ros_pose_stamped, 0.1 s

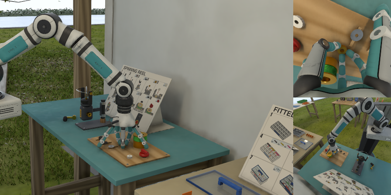R 429 -481 16, 0 0 -100, 73 69 0, 21, tips 0 -19 146, 100 -32 140, 11 15 146, -11 15 146, -101 -33 139. Camera -685 -1595 655, 72 64 -26, 67 -74 4
pose: {position: {x: 0.4290, y: -0.4808, z: 0.0162}, orientation: {x: 0.395, y: 0.919, z: 0.002, w: 0.001}}
gripper: {position: 0.0215}
thumb: {thumb_x: 0.0000, thumb_y: -0.0189, thumb_z: 0.1459}
index: {index_x: 0.0998, index_y: -0.0323, index_z: 0.1399}
middle: {middle_x: 0.0109, middle_y: 0.0154, middle_z: 0.1461}
ring: {ring_x: -0.0109, ring_y: 0.0150, ring_z: 0.1458}
little: {little_x: -0.1013, little_y: -0.0329, little_z: 0.1387}

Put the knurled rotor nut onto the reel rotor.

pose: {position: {x: 0.4296, y: -0.4799, z: 0.0396}, orientation: {x: 0.395, y: 0.919, z: 0.002, w: 0.001}}
gripper: {position: 0.0066}
thumb: {thumb_x: 0.0000, thumb_y: -0.0155, thumb_z: 0.1443}
index: {index_x: 0.0988, index_y: -0.0323, index_z: 0.1408}
middle: {middle_x: 0.0088, middle_y: 0.0124, middle_z: 0.1446}
ring: {ring_x: -0.0089, ring_y: 0.0124, ring_z: 0.1445}
little: {little_x: -0.0980, little_y: -0.0321, little_z: 0.1412}
